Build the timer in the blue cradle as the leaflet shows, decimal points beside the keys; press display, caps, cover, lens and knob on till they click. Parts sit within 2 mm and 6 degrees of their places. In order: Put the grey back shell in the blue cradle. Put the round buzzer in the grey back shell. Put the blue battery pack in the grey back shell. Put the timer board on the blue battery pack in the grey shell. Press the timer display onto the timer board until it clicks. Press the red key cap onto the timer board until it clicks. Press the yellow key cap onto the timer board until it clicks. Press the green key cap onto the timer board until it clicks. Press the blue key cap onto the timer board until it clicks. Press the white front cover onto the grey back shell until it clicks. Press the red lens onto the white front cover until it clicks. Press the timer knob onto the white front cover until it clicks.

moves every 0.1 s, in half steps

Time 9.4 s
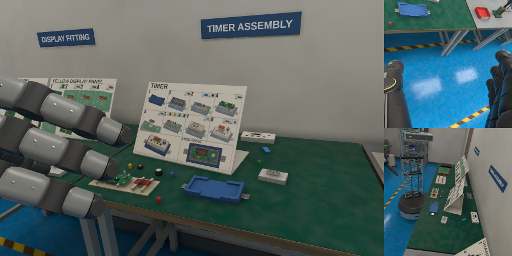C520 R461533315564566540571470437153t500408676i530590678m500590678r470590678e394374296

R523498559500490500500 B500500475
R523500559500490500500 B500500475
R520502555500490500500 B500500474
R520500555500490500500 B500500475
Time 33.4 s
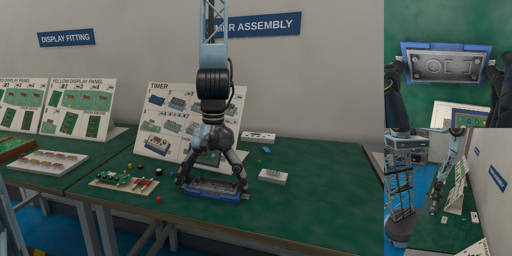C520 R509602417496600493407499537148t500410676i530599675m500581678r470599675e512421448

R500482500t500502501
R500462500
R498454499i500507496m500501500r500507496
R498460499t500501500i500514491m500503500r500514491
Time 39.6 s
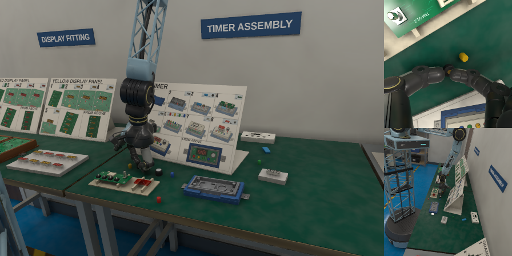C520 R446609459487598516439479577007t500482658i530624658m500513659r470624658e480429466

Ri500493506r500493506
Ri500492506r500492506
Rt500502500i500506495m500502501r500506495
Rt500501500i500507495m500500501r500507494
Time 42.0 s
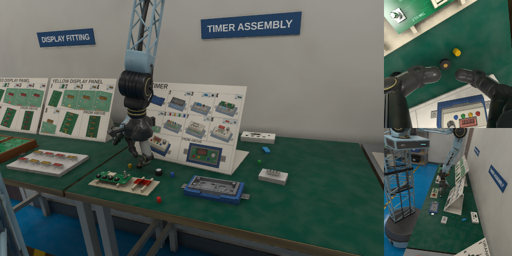C520 R446604460487598516439479577022t500476658i530625657m500522660r470624658e479424467

R499526502
R500522500
R501512498
hold
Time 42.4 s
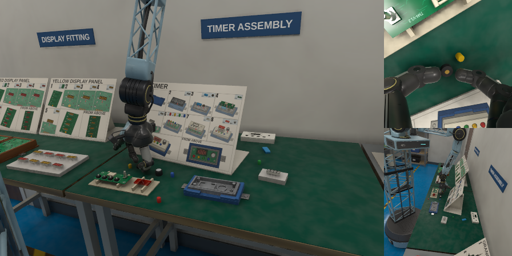C520 R445609460487598516439479577022t500476658i530625657m500522660r470624658e478429467

hold
R500500500t500503500m500496500
Rt500505500m500495500
Rm500495500
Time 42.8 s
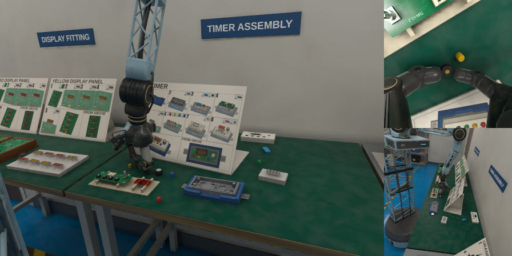C520 R445609460487598516439479577017t500478658i530625657m500519660r470624658e478429467

Rt500504500m500495500
Rt500503500m500495500
Rt500503500
Rt500504500
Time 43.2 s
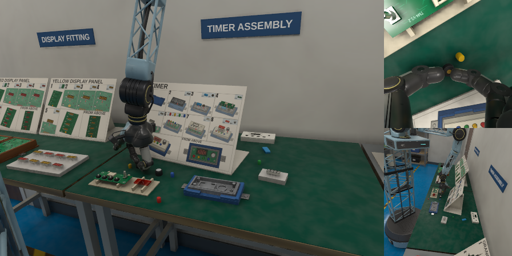C520 R445609460487598516439479577008t500482658i530625657m500513660r470624658e478429467

Rt500501499i500498502m500497499r500500499
Rt500501499i500493506m500496499r500497502
Rt500501499i500493506r500496503
Rt500502500i500502498m500501500r500505496
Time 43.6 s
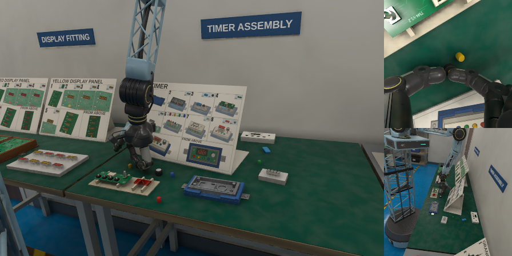C520 R445609460487598516439479577003t500484657i530619661m500510659r470617664e478429467

Rr500510491
Rr500510491
Rr500505496
Rr500504496
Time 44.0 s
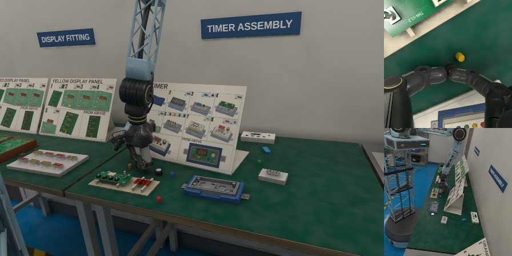C520 R445609460487598516439479577003t500486657i530624657m500512660r470623659e478429467

Rr500502498
Rt500497500m500503500
Rt500494500m500507500
Rt500491500m500509500
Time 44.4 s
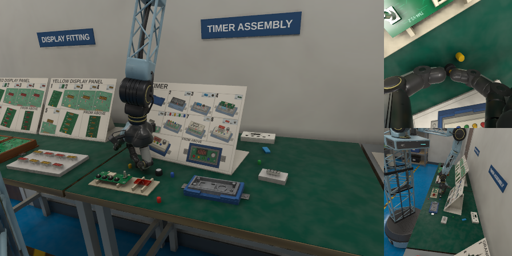C520 R445609460487598516439479577008t500484657i530624657m500515660r470625656e478429467

hold
hold
hold
hold
hold
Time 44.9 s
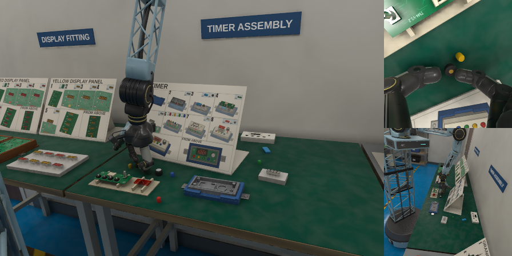C520 R445609460487598516439479577022t500477657i530624657m500521660r470625656e478429467

R500492500
R500472500
R500456500
R500454500
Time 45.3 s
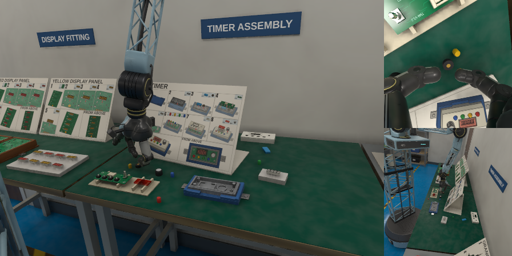C520 R445602460487598516439479577022t500477657i530624657m500521660r470625656e478424467

R501464498
R499482497
R500494500
hold
R500500500
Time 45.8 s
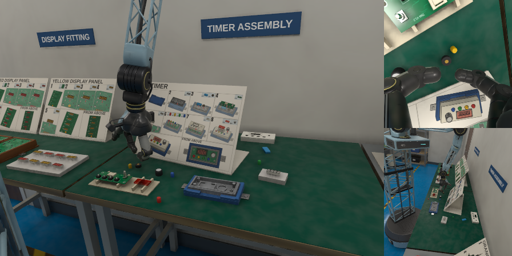C520 R445599460487598516439479577022t500477657i530624657m500521660r470625656e478419467

R500506500
R497520505
R495532509
R494534506
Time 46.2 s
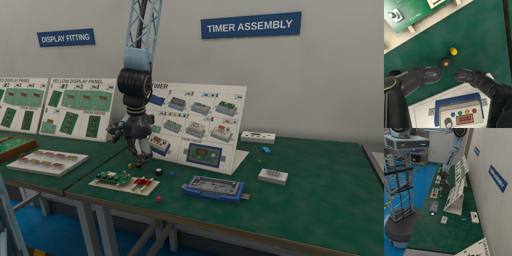C520 R445602461487598516439479577022t500477657i530624657m500521660r470625656e477422467

R497530501
R499526502
R500520500
R500512500
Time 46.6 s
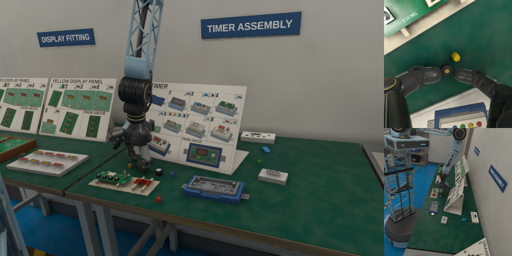C520 R444608462487598516439479577022t500477657i530624657m500521660r470625656e477428468

hold
hold
Rt500503500m500498500
Rt500506500m500495500
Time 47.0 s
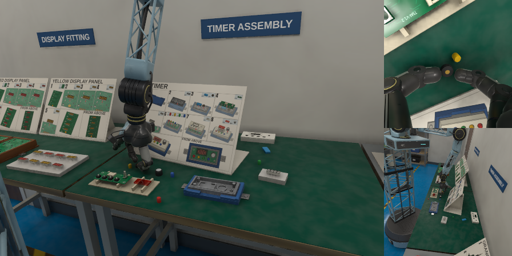C520 R444609462487598516439479577020t500478657i530624657m500520660r470625656e477429468

hold
Rm500495500
Rt500503500m500495500
Rt500503500
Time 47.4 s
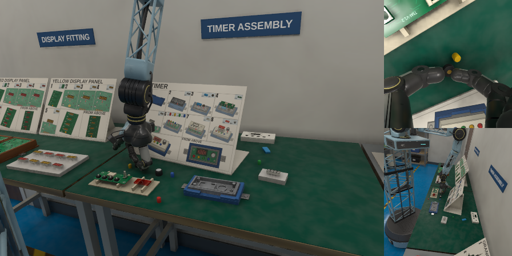C520 R444609461487598516439479577009t500482658i530624657m500514660r470625656e477429468

Rt500500501
Rt500500499i500498502m500499499r500497502
Rt500501499i500494505m500497499r500493506
Ri500493506r500493506
Ri500492506r500493505
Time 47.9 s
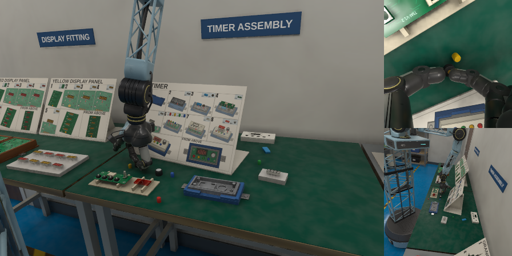C520 R444609462487598516439479577005t500483657i530620661m500511659r470620661e477429468

Rt500502500i500505496m500501501r500505496
Rt500501500i500505496m500499500r500506496
Ri500507494m500502501r500507494
Rt500497501m500506501
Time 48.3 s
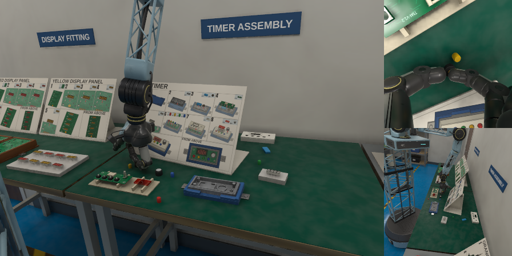C520 R444609461487598516439479577003t500484657i530623659m500511659r470623658e477429468

Rt500494501i500502498m500509501
Rt500492501m500511501
Rt500494500m500507500
Rm500503500
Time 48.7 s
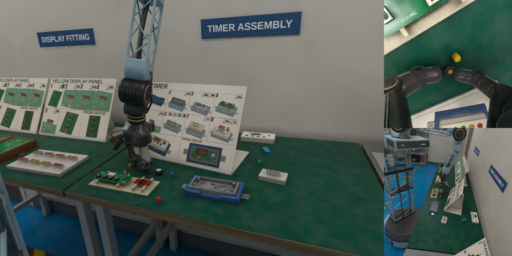C520 R444609462487598516439479577021t500478658i530625657m500521660r470625656e477429468

hold
R500490500
R500466500
R500452500
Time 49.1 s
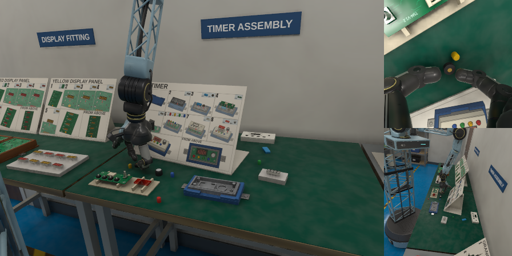C520 R444606461487598516439479577022t500477658i530625657m500522660r470625656e477426468

R500454500
R500468500
R500484500
hold
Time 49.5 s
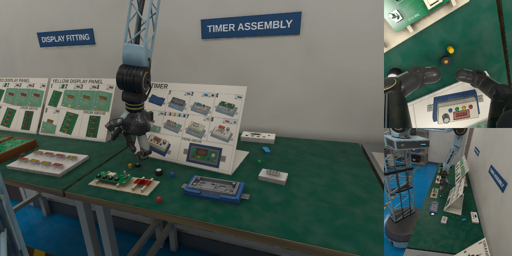C520 R444599462487598516439479577022t500477658i530625657m500522660r470625656e476418467

hold
R499518502
R497534505
R495536504
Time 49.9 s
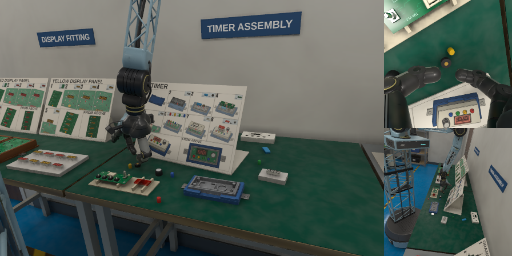C520 R444602462487598516439479577022t500477658i530625657m500522660r470625656e476422468

R496530502
R499526502
R500522500
R500514500
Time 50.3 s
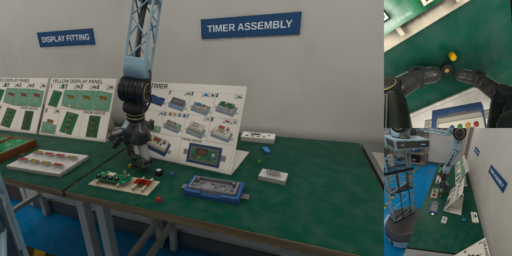C520 R444608463487598516439479577022t500477658i530625657m500522660r470625656e475428468

hold
hold
Rt500503500m500498500
Rt500506500m500495500
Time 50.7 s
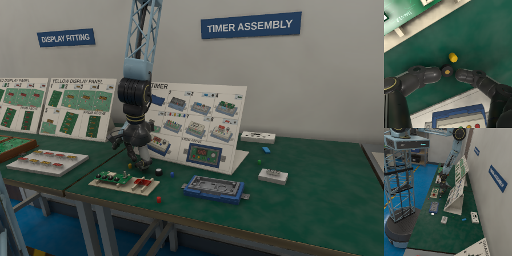C520 R444609463487598516439479577022t500477658i530625657m500522660r470625656e475429468

Rm500495500
Rt500504500m500495500
Rt500503500m500495500
Rt500503500m500495500
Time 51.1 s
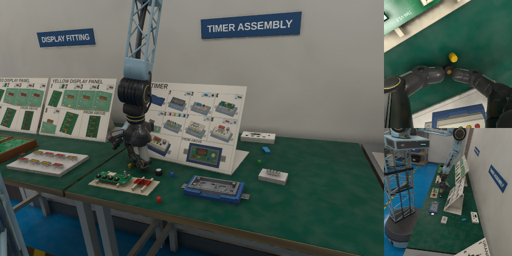C520 R444609463487598516439479577010t500482658i530625657m500516660r470625656e475429468

Rt500499500m500499500
Rt500500499i500496504m500499499r500496504
Rt500502499i500494505m500497499r500493506
Rt500502499i500493506r500493506
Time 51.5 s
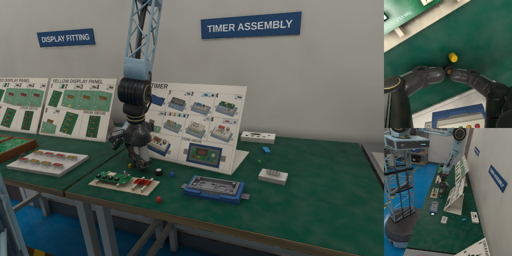C520 R444609463487598516439479577007t500483658i530622660m500513659r470622659e475429468

Rt500500501i500499500m500501501r500499500
Rt500500501i500505495m500501501r500505495
Rt500501499i500503498m500498499r500503498
Rt500502499i500497502r500497503
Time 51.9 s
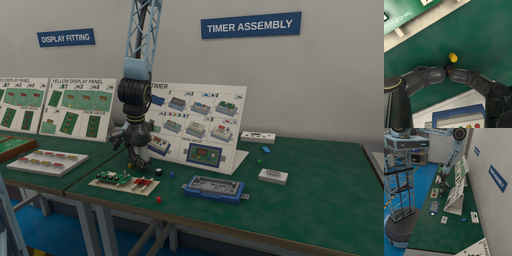C520 R444609463487598516439479577005t500484658i530623658m500512659r470623658e475429468

Rt500500499i500496504m500500499r500496504
Rt500496500i500500499m500506501r500499500
Rt500493501i500505496m500510502r500505496
Rt500493500i500504496m500510501
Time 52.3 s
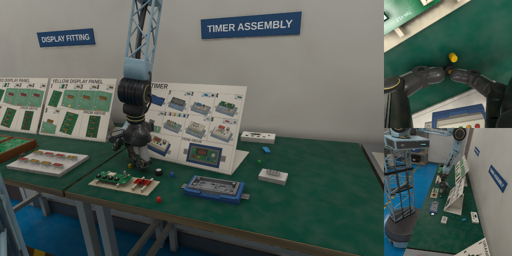C520 R444609463487598516439479577011t500481658i530620661m500515660r470619662e475429468

Rt500495500r500505496
Rt500497500m500503500r500504496
Ri500505496
Ri500503497
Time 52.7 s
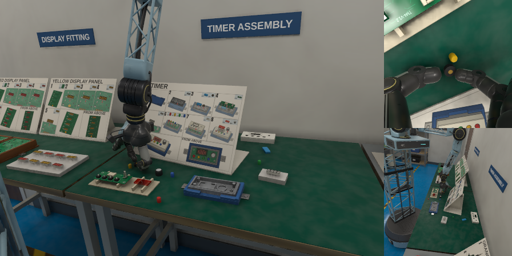C520 R444609463487598516439479577022t500477657i530622659m500521660r470624658e475429468

R500482500i500503497
R500460500i500501499
R500452500
R501458498
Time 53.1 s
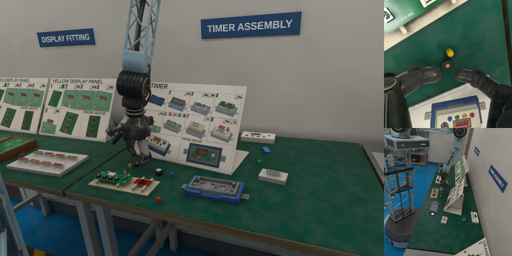C520 R444602463487598516439479577022t500476658i530625657m500521660r470625657e475422468

R500474500
R500490500
hold
hold
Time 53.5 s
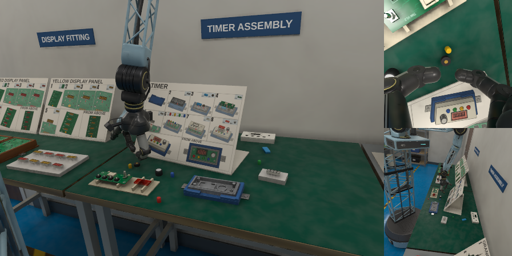C520 R444599463487598516439479577022t500476658i530625657m500521660r470625657e475418468

R498516503
R497532505
R497536505
R498530503
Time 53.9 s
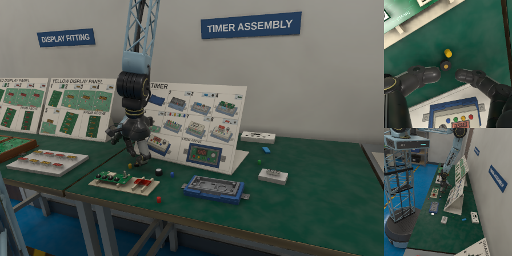C520 R443605464487598516439479577022t500476658i530625657m500521660r470625657e474424468

R498526499
R500522500
R500514500
hold
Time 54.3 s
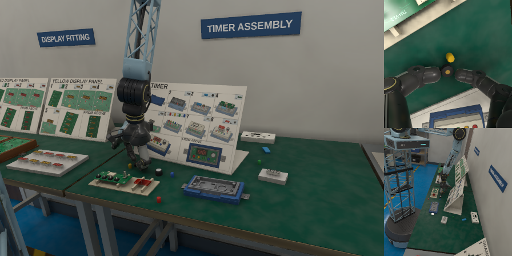C520 R443609464487598516439479577022t500476658i530625657m500521660r470625657e474428468

hold
Rt500502500m500498500
Rt500505500m500495500
hold
Rt500504500m500495500
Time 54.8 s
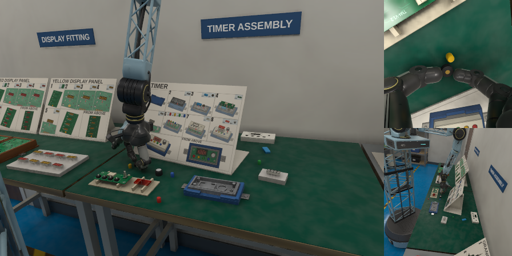C520 R443609464487598516439479577015t500479658i530625657m500518660r470625657e474428468

Rt500503500m500495500
Rt500503500m500496500
Rt500499500m500499500r500499501
Rt500500499i500495504m500499499r500495504
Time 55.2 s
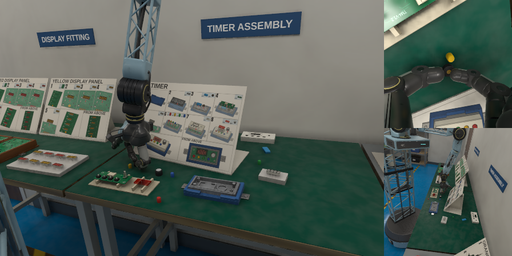C520 R443609464487598516439479577009t500481658i530625657m500513660r470624657e474428468

Rt500502499i500493506m500497499r500493506
Rt500502499i500493506r500493506
Rt500500501i500501500m500501501r500501500
Rt500503500i500506495m500501501r500506495
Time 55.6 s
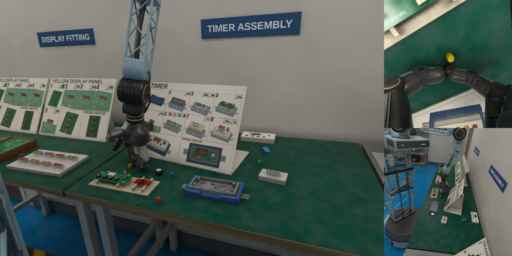C520 R443609464487598516439479577006t500482658i530620661m500512659r470620661e474428468

Rt500501500i500504496m500499500r500504496
Rt500502499i500498501m500498499r500498501
R499490502497496498500t500500499i500498502m500499499r500498502
R499478502493488493500t500496500i500501500m500505500r500501500
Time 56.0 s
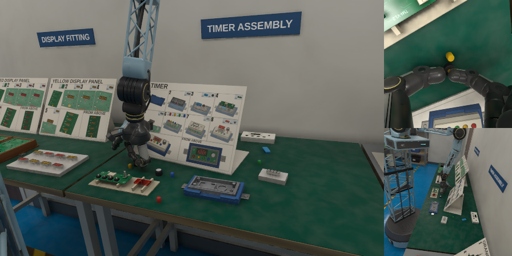C520 R443607464488598514437481576004t500484657i530622660m500511659r470621660e473427469

R495478504487480487500t500493500i500503497m500510501r500503497e417464519
R493488503483474482500t500493501i500503497m500510502r500503497e388470522
R494494506483476482500i500504496m500506501r500503497e382478519
R495496504488480485500i500503497
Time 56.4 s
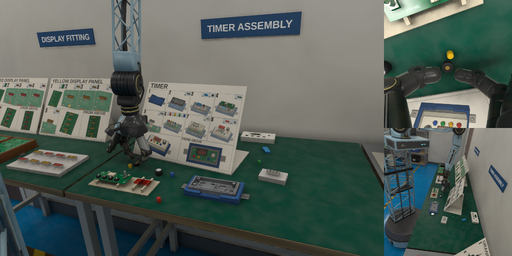C520 R442605465497600503424496565021t500477658i530621660m500521660r470621660e454421473

R496496502492488490500t500499500i500503497m500501500
hold
R502500501i500503497r500504496
hold
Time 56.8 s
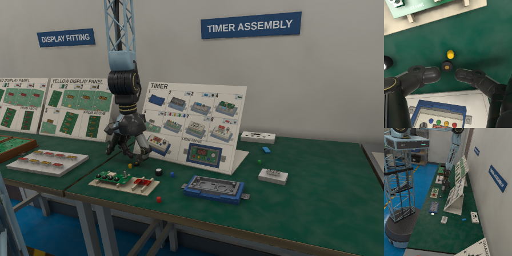C520 R442605465500600500422500562022t500476658i530619662m500521660r470622659e445420474

hold
Ri500503497
Ri500503497
R500506500i500506494
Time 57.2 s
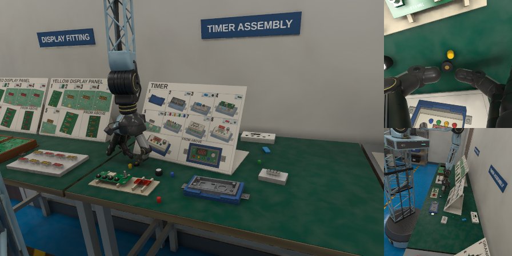C520 R442605465500600500422500562022t500476658i530617663m500521660r470622659e444420474

R501514498
R501520498
R500520500
R500514500
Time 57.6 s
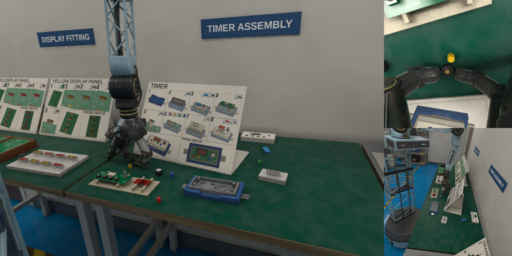C520 R442609465500600500422500562022t500476658i530619662m500521660r470622659e444424474

R500504500
hold
Rt500503500m500497500r500503497
Rt500505500m500495500
Rm500495500
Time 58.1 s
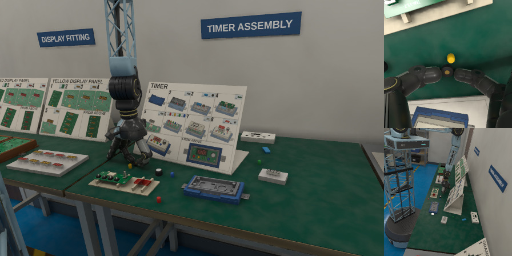C520 R442609465500600500422500562018t500478658i530619662m500519660r470622660e445424474

Rt500504500m500495500r500503497
Rt500499500m500499500
Rt500500499i500504496m500497498r500502498
Ri500502499r500499500
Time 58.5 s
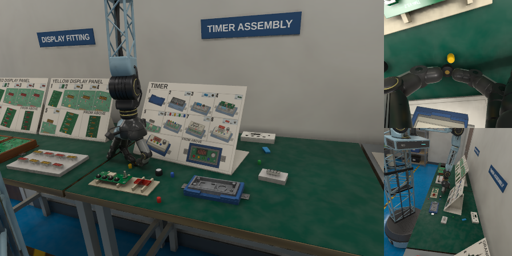C520 R442609465500600500422500562014t500479658i530618662m500516660r470620661e445424474

Rt500502499i500501500m500496498r500498501
Ri500499500m500497499r500499501
hold
Ri500499501r500502498
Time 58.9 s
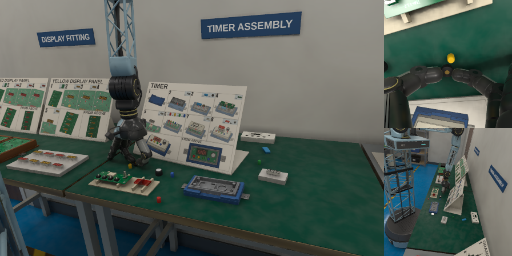C520 R442609465500600500422500562014t500479658i530614666m500516660r470617664e444424474

R502494497500502500500i500502498
R504478490500508500500
R511464479500516500500r500497502
R524462454500534500500i500497502r500495503
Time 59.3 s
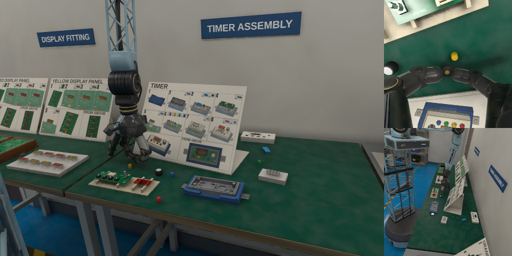C520 R444604461500600500428500569014t500479658i530616664m500516660r470615665e446420473

R532466433500548500500i500494504r500495503
R537470424500554500500
R537472424499556502500
R537474424499558502500
